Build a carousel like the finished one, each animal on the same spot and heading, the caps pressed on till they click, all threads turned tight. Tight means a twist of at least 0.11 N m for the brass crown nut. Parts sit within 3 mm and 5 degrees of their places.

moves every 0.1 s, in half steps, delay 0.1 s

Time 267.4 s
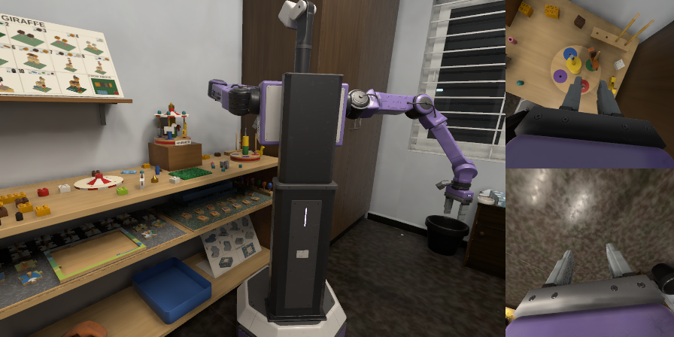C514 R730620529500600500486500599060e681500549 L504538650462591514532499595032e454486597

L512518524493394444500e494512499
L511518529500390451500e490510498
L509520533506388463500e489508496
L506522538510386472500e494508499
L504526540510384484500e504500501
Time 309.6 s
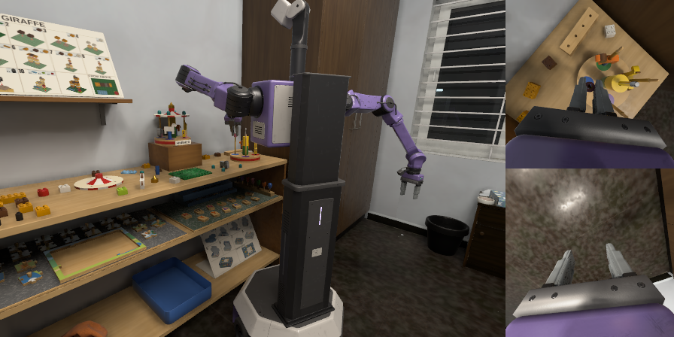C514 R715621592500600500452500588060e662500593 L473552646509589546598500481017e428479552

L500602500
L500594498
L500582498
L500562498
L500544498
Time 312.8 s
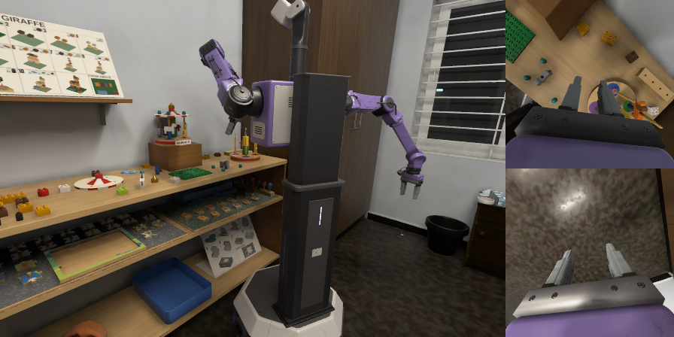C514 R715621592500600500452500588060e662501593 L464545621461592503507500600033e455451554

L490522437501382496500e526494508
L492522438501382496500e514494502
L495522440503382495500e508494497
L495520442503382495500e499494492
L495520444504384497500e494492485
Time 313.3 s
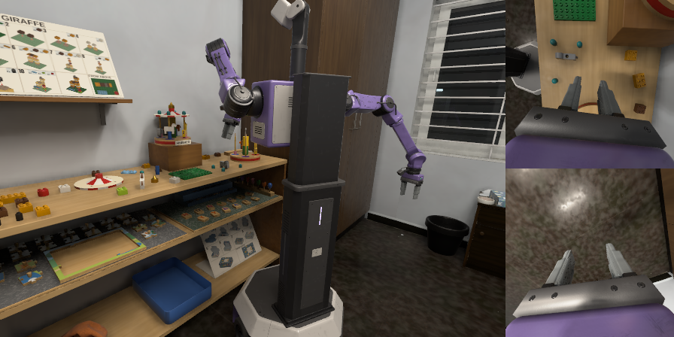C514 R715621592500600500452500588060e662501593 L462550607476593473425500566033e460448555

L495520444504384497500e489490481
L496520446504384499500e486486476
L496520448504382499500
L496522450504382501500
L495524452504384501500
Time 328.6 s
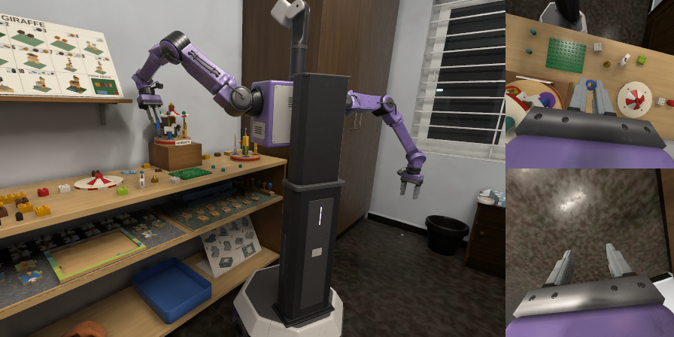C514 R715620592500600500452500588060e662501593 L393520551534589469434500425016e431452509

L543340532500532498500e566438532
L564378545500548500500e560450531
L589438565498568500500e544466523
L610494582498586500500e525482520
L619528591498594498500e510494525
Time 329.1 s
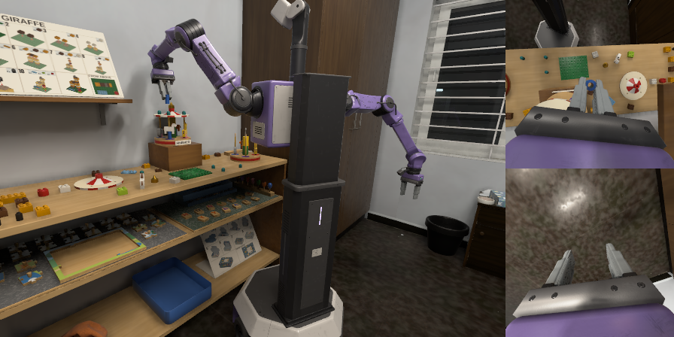C514 R715621592500600500452500588060e662501593 L407499561521588458411499454016e441442514

L620544595500598498500e501502532
L622548596500598498500e499508545
L623550598502598500500e499510557
L623550600502596500500e503512568
L623550602502598500500e508516580
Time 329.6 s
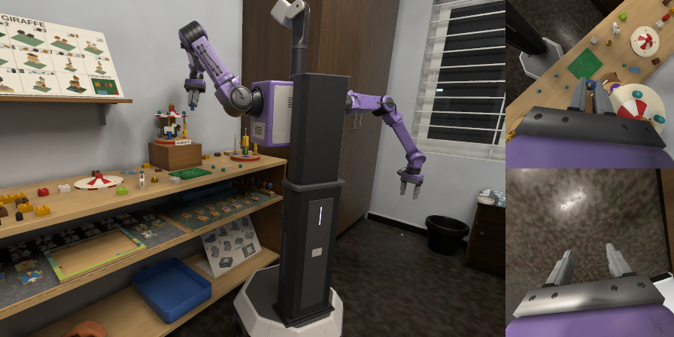C514 R715620592500600500452500588060e662500593 L431508581489588454402499521016e442443524

L626550604502598498500e514520587
L626550604502598498500e521526594
L628552605500598498500e525530597
L628552607500598498500e530536601
L630552609502598498500e534542600
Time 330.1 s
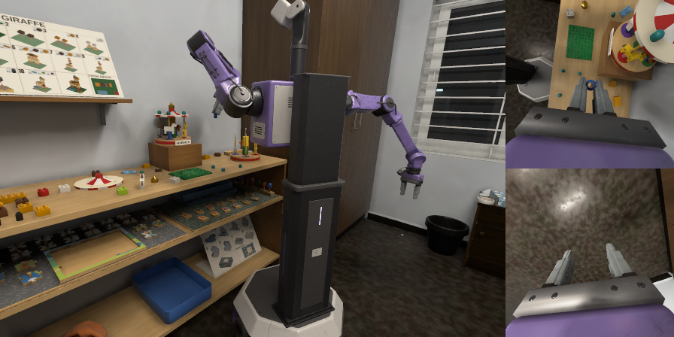C514 R715620592500600500452500588060e662500593 L456518602462587470438500578016e446448543

L630552609502598498500e538550597
L632552609502598498500e541556595
L628554605502594498500e542562589
L621558598502588498500e539568583
L598562580502570498500e531566566
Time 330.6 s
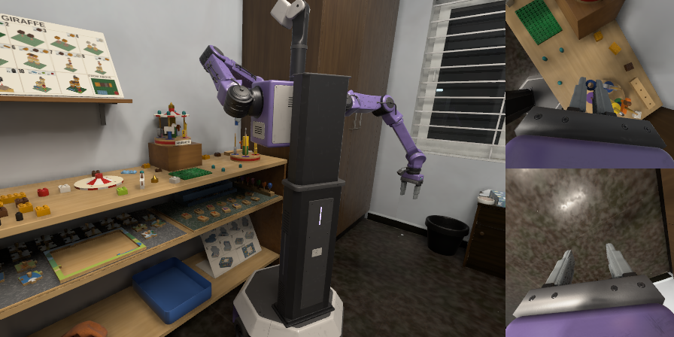C514 R715621592500600500452500588060e662500593 L482529624452588500500500600016e455459562

L563564551502546498500e518556548
L530556526e507540529
hold
hold
L500506500
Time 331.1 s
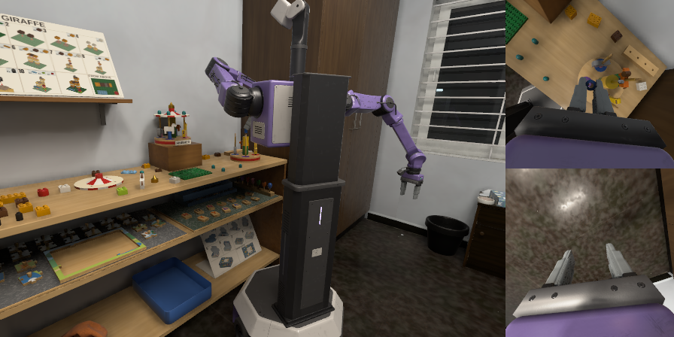C514 R715620592500600500452500588060e662500593 L490538630454588510520499598016e457466569

hold
hold
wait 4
L500502500
L500504500
L500508500
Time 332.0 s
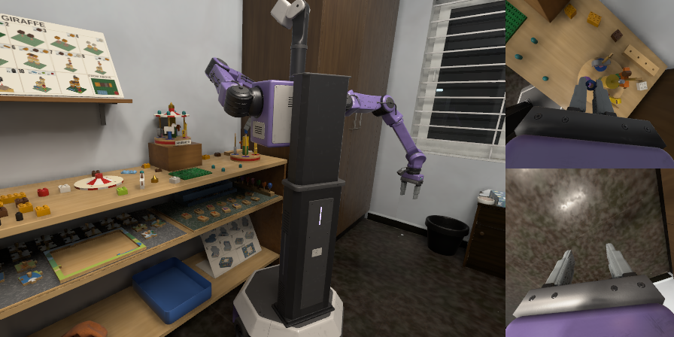C514 R715621592500600500452500588060e662500593 L490539630454588510520499598016e457466569

L500510500
L500512500
L500512500
L500512500
L500512500
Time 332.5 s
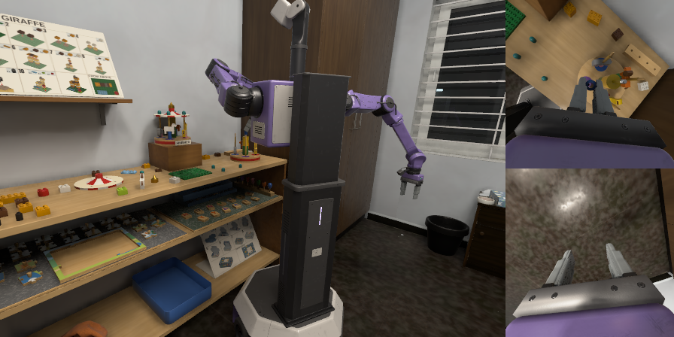C514 R715621592500600500452500588060e662500593 L490541630454588510520499598016e457467570

L500510500
hold
hold
hold
L500518498
L500540498
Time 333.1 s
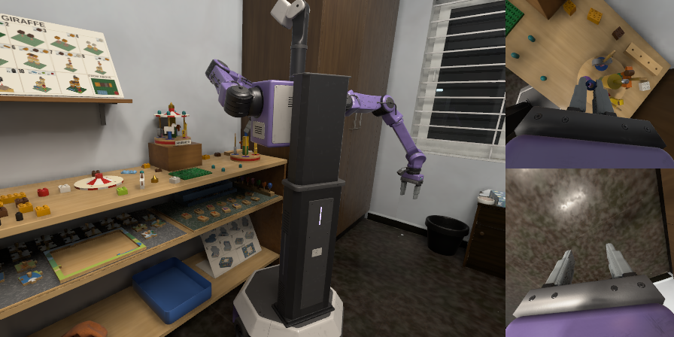C514 R715621592500600500452500588060e662500593 L490542630454588510520499598016e457468570

L500568498e499536516
L498588500e499550522
L498602500e500558524
L500604500e504558524
L500596498e505556521
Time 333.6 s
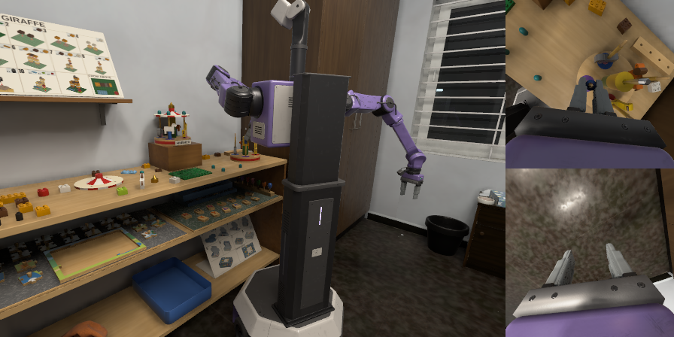C514 R715620592500600500452500588060e662500593 L489558630453588509519500598016e458477574

L502582498e505550517
L500562498
L500544500
L500526500
L500512500500500500514
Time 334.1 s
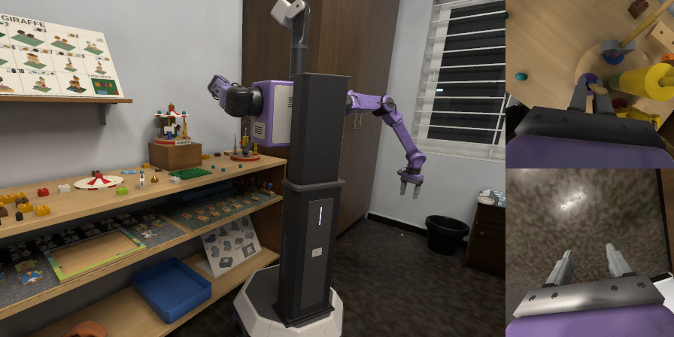C514 R715620592500600500452500588060e662500593 L490572630454588510520500598016e459485577

hold
hold
hold
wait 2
L500478498
L500454500
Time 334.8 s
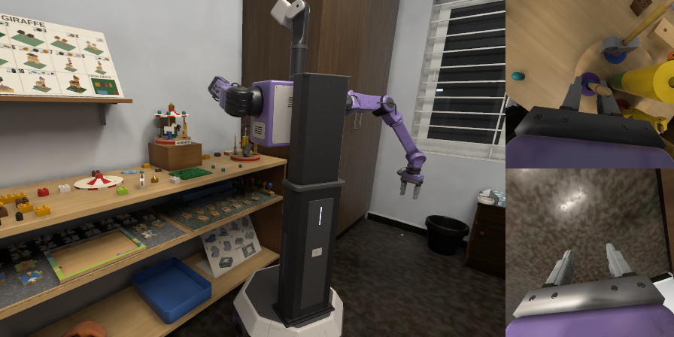C514 R715621592500600500452500588060e662501593 L490573630454588510520500598030e459485577

L500418500e491452483
L500390500e490440477
L500364500e491428469
L495352495500498498500e490422461
L482366475498488490500e470426448
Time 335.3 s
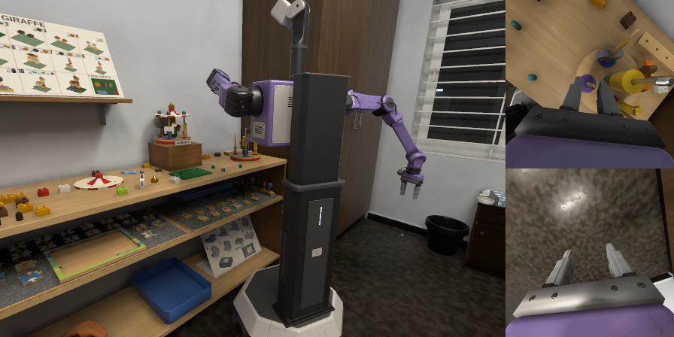C514 R715621592500600500452500588060e662501593 L490554630454588510520499598030e457472572

L463394447497476478500e439440435
L438444413495460466500e402462414
L420484389497450458500e376486394
L407514375499442458500e365508375
L405522371502438459500e366524357
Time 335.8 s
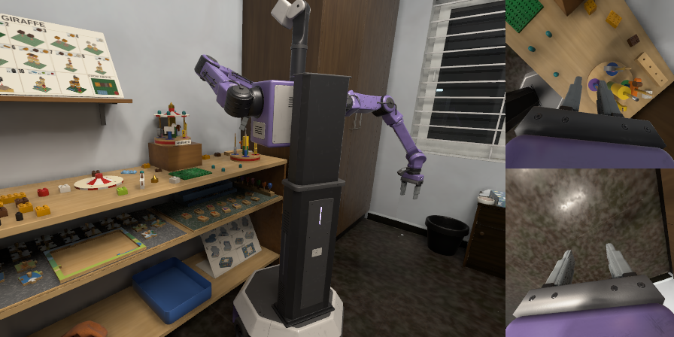C514 R715621592500600500452500588060e662501593 L480538617470595501498498600030e438465554

L403526370505436465500e380536343
L403526370505436469500e394548328
L401526372506436477500e413562319
L399526372505436481500e432580312
L399526372506436487500e454604309
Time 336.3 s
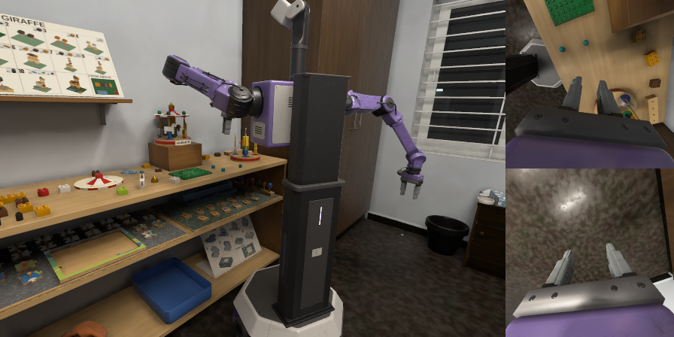C514 R715620592500600500452500588060e662501593 L460542591493600498456498590030e417475519

L399526372504438489500
L399526372503438493500
L399526372500438498500
L399526372496438501500
L397526372492436503500
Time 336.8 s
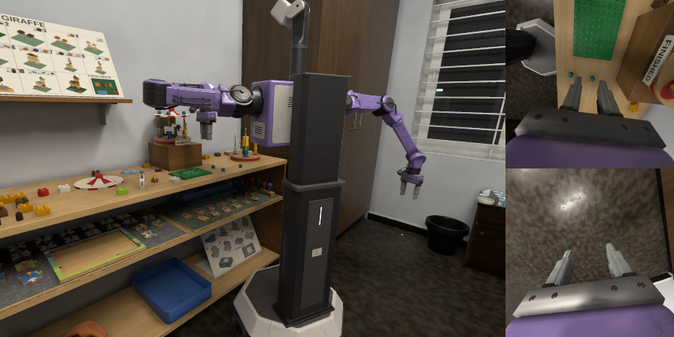C514 R715620592500600500452500588060e662501593 L439547565500600501422499562030e418507482

L393526371490436504500
L392526369487436506500
L392526365483436507500e575520413
L392526365481436505500e565484421
L391524363476436504500e552462431
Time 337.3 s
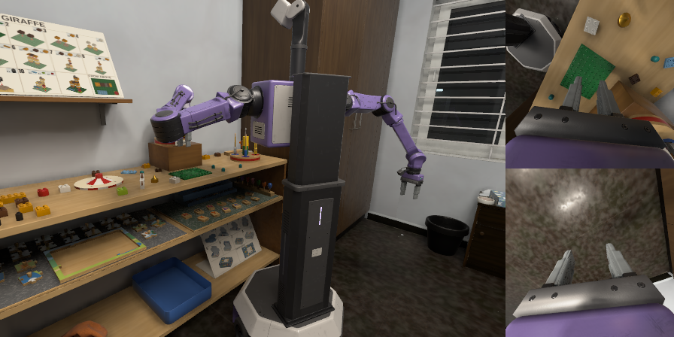C514 R715620592500600500452500588060e662501593 L418552539499600494403500523030e435521462

L393522363476436502500e540456447
L395522363474436500500
L398526366473438498500
L411540384475446498500e504470489
L429558406479458497500e499482496
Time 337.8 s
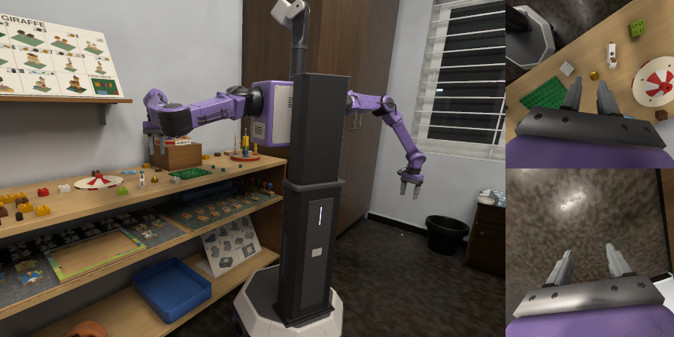C514 R715620592500600500452500588060e662501593 L398556512506598479402501479030e440514454

L456566440486474498500e498502502
L477564467
L492546487
L497526496498498502500
hold
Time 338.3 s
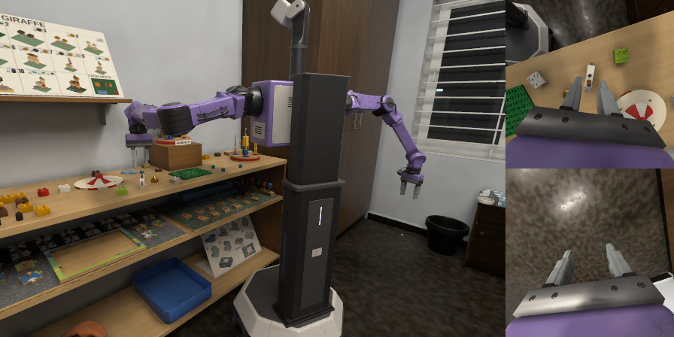C514 R715620592500600500452500588060e662500593 L390568503511596473406501465030e440515455

hold
hold
L500514498
L502530498
L502546498
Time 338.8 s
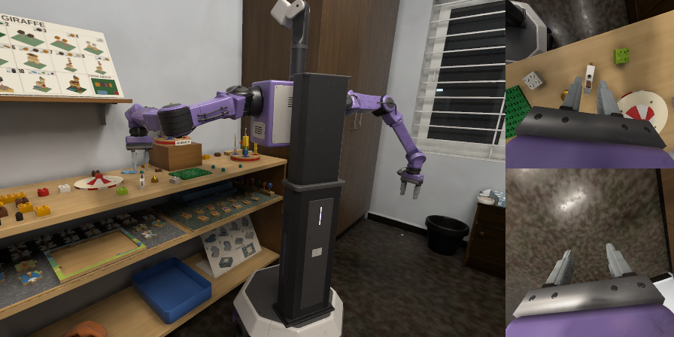C514 R715621592500600500452500588060e662501593 L390570502510596473406500465030e441516455

L502554498500498500500
L502552498
L500544500
L500530500500500500500
hold
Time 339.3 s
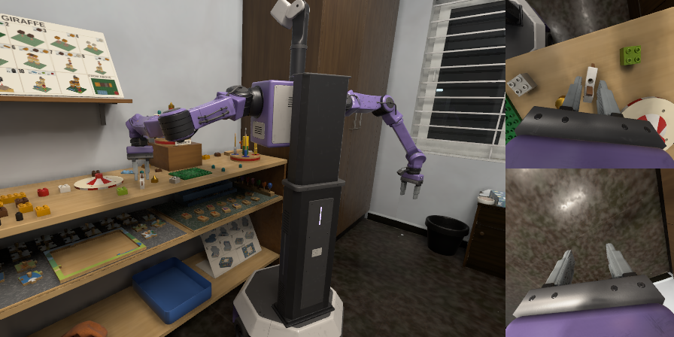C514 R715620592500600500452500588060e662500593 L390580502510596473407500464030e441519455

hold
hold
hold
L500500500500500500470
hold
hold
